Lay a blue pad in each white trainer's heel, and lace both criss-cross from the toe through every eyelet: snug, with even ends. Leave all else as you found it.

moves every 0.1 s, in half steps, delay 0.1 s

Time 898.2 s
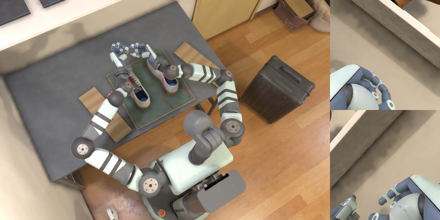C569 R482773420401486492492500600009t512524605i513554606m505536563r492534556e595809407 L476762421546500589589500454000t515461589i515450591m506463557r492465551e441771309

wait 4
R501498498
hold
R501498498
hold
L498504496499502502500t500501500i499500500m500500501
L495510493499506504500t500507501i500498500m500500503r500501502
L485524487497510513500t499513502i499496501m500500502r500501504
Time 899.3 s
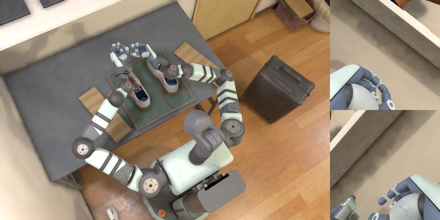C569 R482773420401486492492500600009t512524605i513554606m505536563r492534556e595809407 L476762421547501589589501453000t515461589i515450591m506463557r492465551e440771309

L477538481495516522500t499514502i499496501m500500502r500501504
L471548476494522526500m500500502
L468552473494526529500t500505500m500500503
L469552472493526531500
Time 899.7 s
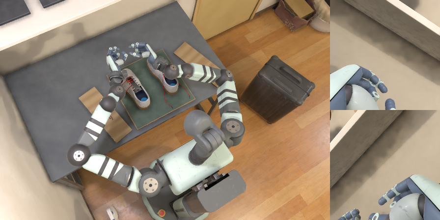C569 R482773420401486492492500600009t512524605i513554606m505536563r492534556e595809407 L472770418555510583582511444007t514474591i515446592m506463560r492466555e436775301

L470552473493524531500
L469550475493524531500
L469552475493526531500e489530473
L469552475493526531500e492524478
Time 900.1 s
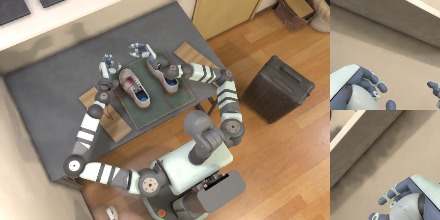C569 R482773420401486492492500600009t512524605i513554606m505536563r492534556e595809407 L466781412565526572567525430009t514476591i514446592m506463562r492466555e432781292

L472554474493526531500
L474552476494526532500
L476552475493524531500
L478554474493524531500
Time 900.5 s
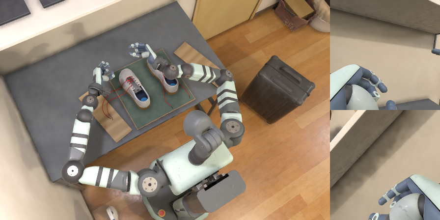C569 R482773420401486492492500600009t512524605i513554606m505536563r492534556e595810407 L459793407569544558546535418009t514476591i514446592m506463562r492466555e431784288

L480554473493526531500
L482556475493526531500
L485556474493524531500
L488558474493524531500
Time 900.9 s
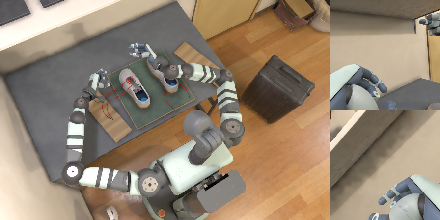C569 R482773420401486492492500600009t512524605i513554606m505536563r492534556e595810407 L454805401566561544523539411009t514476591i514446592m506463562r492466555e431785287

L490556474493526531500
L490558474493526531500
L493560474494524532500
L496560473494524532500
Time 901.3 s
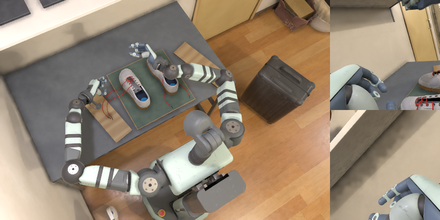C569 R482773420401486492492500600009t512524605i513554606m505536563r492534556e595810407 L451818396557576530498537407009t514476591i514446592m506463562r492466555e431783288

L497562472493526531500
L500562472493526531500
L500562472492524532500
L503562471492524532500e503498521
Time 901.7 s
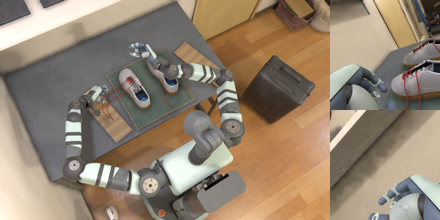C569 R482773420401486492492500600009t512524605i513554606m505536563r492534556e595810407 L449832390543588518474531408009t514476591i514446592m506463562r492466555e432782290

L500562472493524531500e503498521
L501564470493526531500
L500564472494526532500
L502564473494524532500
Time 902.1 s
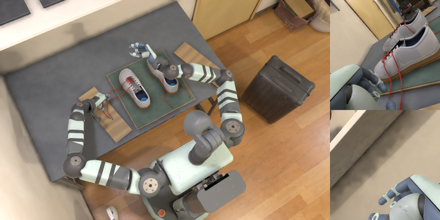C569 R482773420401486492492500600009t512524605i513554606m505536563r492534556e595809407 L448845384525597507453519413009t514476591i514446592m506463562r492466555e433780294

L502560473494522529500
L502550476492520525500
L502536481495514519500
L503520490498508512500
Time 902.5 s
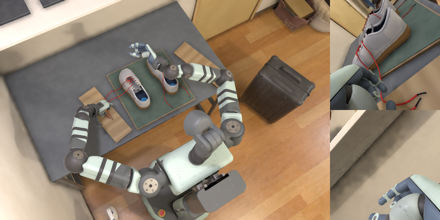C569 R482773420401486492492500600009t512524605i513554606m505536563r492534556e595809407 L447858379505600501438504422009t514476591i514446592m506463562r492466555e434779298

hold
hold
hold
L501502498501502498500t500497500i500503500
L501506498t501497499i501503499
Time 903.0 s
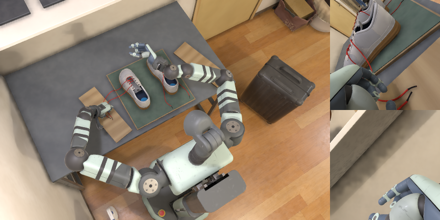C569 R482773420401486492492500600009t512524605i513554606m505536563r492534556e595809407 L447861378500600500435500424009t514476591i514446592m506463562r492466555e434778299

L500512497503504497500t500499500i500502500
L498518496505506497500i500501499
L497524495507508495500t500498499i500503499m500500499r500500499
L498526496506508492500t500499500i500501500m499500500r500500501
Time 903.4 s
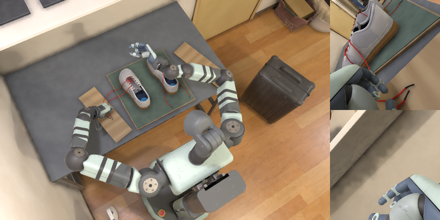C569 R482773420401486492492500600009t512524605i513554606m505536563r492534556e595809407 L447864377502600502432503426006t514474590i515448592m506463562r492466555e434780299

L498522496505506494500t500499499i500502499r499500500
L500518497504504498500t500500501i500499501m500500501r500500501
L501514498503502500500
L503510500
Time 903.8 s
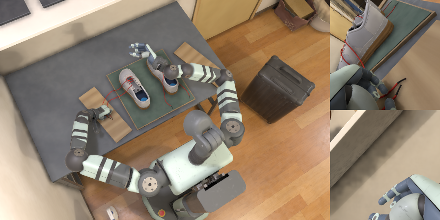C569 R482773420401486492492500600009t512524605i513554606m505536563r492534556e595809407 L446869377506600506429508430004t515473590i515450591m505464562r491466555e433785299

L501508498
L501508498
L501508498
L501506498
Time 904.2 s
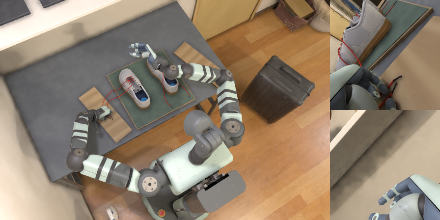C569 R482773420401486492492500600009t512524605i513554606m505536563r492534556e595809407 L446871377506600507429509430004t515473591i515449592m505464562r492466556e433786300

hold
L501506498
Lt500499500
Li499499500
Lt500498500i500501500
Lt500495500i500505500
Li500504500
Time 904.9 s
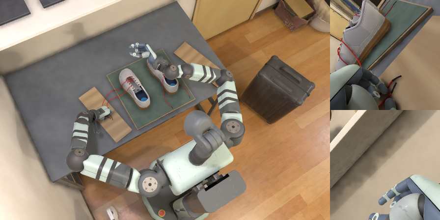C569 R482773420401486492492500600009t512524605i513554606m505536563r492534556e595809407 L446871377506600507429509430004t514473590i515449591m505463562r492466556e433786300

Li500503500
Lt500497500i500499500
hold
Lt500497500
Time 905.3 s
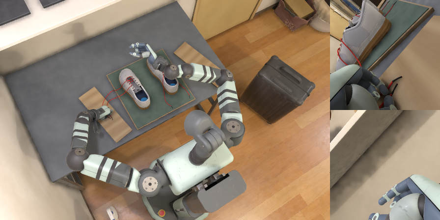C569 R482773420401486492492500600009t512524605i513554606m505536563r492534556e595809407 L447871378506600507429509430000t515468590i515451591m505463562r492466556e433786300

Lt500497500
Lt500497500
Lt500497500
Lt500497500
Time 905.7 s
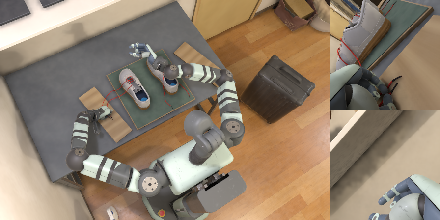C569 R482773420401486492492500600009t512524605i513554606m505536563r492534556e595809407 L446871377506600507429509430000t515465590i515450591m505463562r492466556e433786300

Lt500497501i500499501
Lt500497500
Lt500496500
Lt500499499i500502500r500500499
Lt500497497i500505498m500500498r500500497
Lt501495496i501507497m500500497
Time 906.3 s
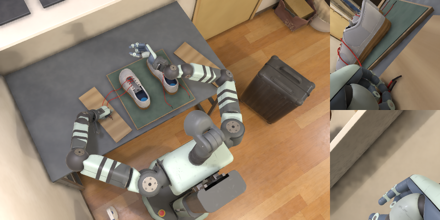C569 R482773420401486492492500600009t512524605i513554606m505536563r492534556e595809407 L446871377506600507429509430000t515461590i515449591m505463562r492466556e433786300

hold
Lt501495497i501506498m500500497r500500498
Lm500500497r500500498
Lr500500498
L501502496m500500497r500500498
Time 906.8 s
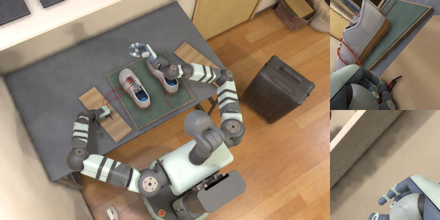C569 R482773420401486492492500600009t512524605i513554606m505536563r492534556e595809407 L446871377506600507429509430000t515461590i515450591m505463558r492466552e433786300

L501496496r500500498
L501488496m500500497r500500498
L500480497r500499498
L501476498m500499498r500499498
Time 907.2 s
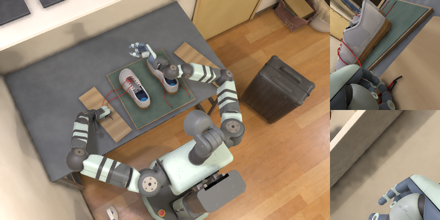C569 R482773420401486492492500600009t512524605i513554606m505536563r492534556e595809407 L446871377506600506429509430000t515461590i515451591m506463555r492466550e433786300

L501476498
L503480500m500499499r500499499
L503486500
hold
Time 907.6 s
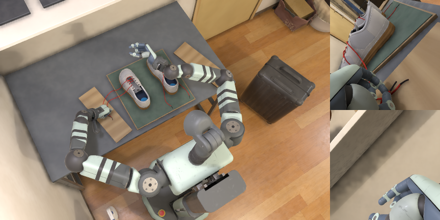C569 R482773420401486492492500600009t512524605i513554606m505536563r492534556e595809407 L446867377506600507429509430000t515461590i515451591m506462553r492465548e433783299

hold
hold
L502488504501498496500
L500474510500494490500
L498452522502486481500
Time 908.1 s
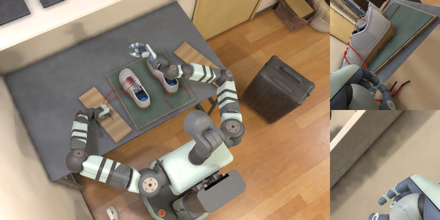C569 R482773420401486492492500600009t512524605i513554606m505536563r492534556e595809407 L446865377506600506429509430000t515461590i515451591m506462553r492464547e433783298

L496434530503480474500e496508489
L496426533506476471500e495514488
L497430532504474470500
L497434529504474470500
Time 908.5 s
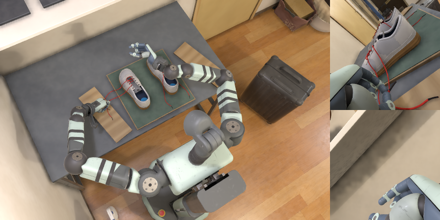C569 R482773420401486492492500600009t512524605i513554606m505536563r492534556e595809407 L446853383522597510441522422000t515461590i515451591m506462553r492464547e432784296

L498440527503474468500
L498446524504476470500
L499450523504476470500
L499450523506474468500
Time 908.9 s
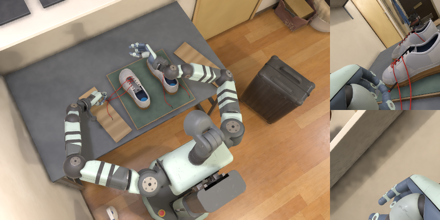C569 R482773420401486492492500600009t512524605i513554606m505536563r492534556e595809407 L446841388539591516460533414000t515461590i515451591m506462553r492464547e431786293

L501452521506474468500
L503454521504476470500
L503454521504476470500
L508452522504476470500
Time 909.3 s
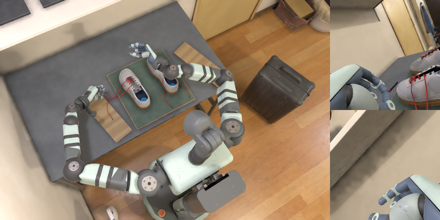C569 R482773420401486492492500600009t512524605i513554606m505536563r492534556e595809407 L446830394556578528487542410000t515461590i515451591m506462553r492464547e431789290

L511450522506474468500
L516448521506474468500
L519446521504474470500
L523446522504476470500e499510494
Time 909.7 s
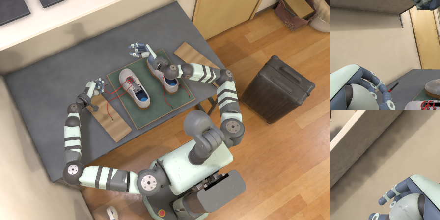C569 R482773420401486492492500600009t512524605i513554606m505536563r492534556e595809407 L448820399566563541513544411000t515461590i515451591m506462553r492464547e430792287

L526446522504476470500e499514502
L529446524506474468500e500506503
L531442523504474470500e501498508
L535444524504476470500
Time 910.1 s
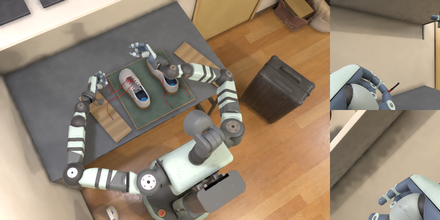C569 R482772420401486492492500600009t512524605i513554606m505536563r492534556e595809407 L453808404570547555538541417000t515461590i515451591m506462553r492464547e430793286

L536442525504476470500
L538444523504476470500
L539440522504474470500
L541440523504474470500
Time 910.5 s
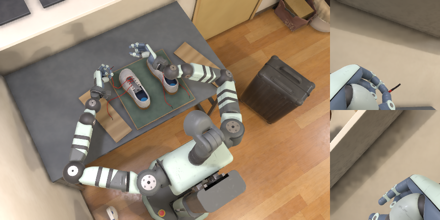C569 R482773420401486492492500600009t512524605i513554606m505536563r492534556e595810407 L460796410568530567560531426000t515461590i515451591m506462553r492464547e430792289

L539438525506474471500
L539440525506476471500
L539440525504476470500
L538442523504476470500
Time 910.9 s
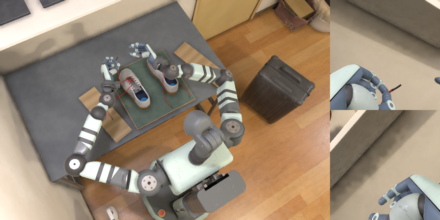C569 R482773420401486492492500600009t512524605i513554606m505536563r492534556e595810407 L467783415560514579577518439000t515461590i515451591m506462553r492464547e432787297

L539440522504476473500e526470563
L533442517504482480500e525472554
L524446509503488487500
L513454503
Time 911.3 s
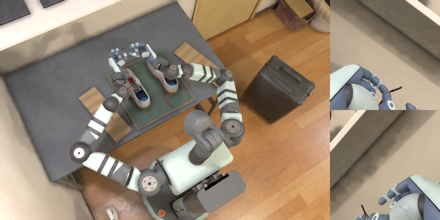C569 R482773420401486492492500600009t512524605i513554606m505536563r492534556e595809407 L475771420548502588587503452000t515461590i515451591m506462553r492464547e437781308

L508466499500498497500
L504482498
hold
L501506498
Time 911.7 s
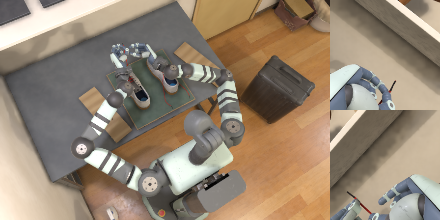C569 R482773420401486492492500600009t512524605i513554606m505536563r492534556e595809407 L476764421546500589589500454000t515461590i515451591m506462553r492464547e439777311

L501512498
hold
L503502497
hold
